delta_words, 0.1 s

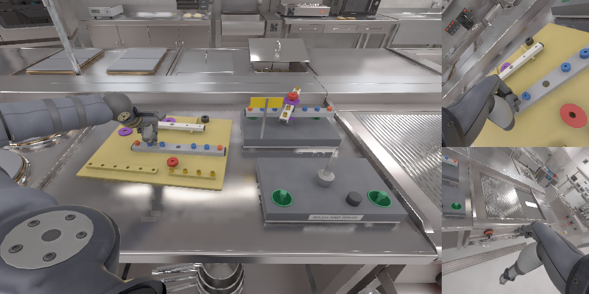R 516 151 3, 0 100 0, 66 0 75, 96, tips 15 -12 123, 21 106 124, 4 106 125, -13 107 122, -28 104 102. L -230 460 582, 0 100 0, -14 0 -99, 0, tips 21 -44 80, 17 -48 125, 6 -44 75, -10 -40 66, -23 -38 59. Base. Head 41 39. Camera 501, 0 64 77, 100 0 0

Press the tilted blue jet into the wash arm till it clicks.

R up 1 L right 1 up 18 away 3 tipaway 0t500499500i500501500m500500500r500500501l500500500 B500500500
